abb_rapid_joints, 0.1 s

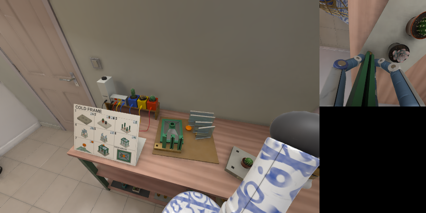R joints 16 33 -41 108 27 51 -49, 347 -327 82, -2 1 -100, 93 -38 -2, 16, tips 0 -31 150, 6 4 146, -8 4 147. Torso joints 508. Base. Camera 22 172 722, 74 19 -64, 25 -97 0
MoveAbsJ [16.1,32.7,-41.3,107.9,26.7,50.7,-48.5], vmax, fine, tool0;
g_MoveTo 15.5;
Set_thumb [0.0,-30.5,149.9];
Set_index [6.3,4.4,146.4];
Set_middle [-8.2,3.9,146.9];
Set_torso [508.0];
Set_base [0.0,0.0,0.0];

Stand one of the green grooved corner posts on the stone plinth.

MoveAbsJ [16.6,34.0,-40.8,108.3,28.1,49.4,-50.1], vmax, fine, tool0;
g_MoveTo 0.4;
Set_thumb [0.0,-23.2,148.0];
Set_index [2.2,-1.1,143.0];
Set_middle [-5.6,-0.7,144.8];
Set_base [0.0,-0.1,0.0];
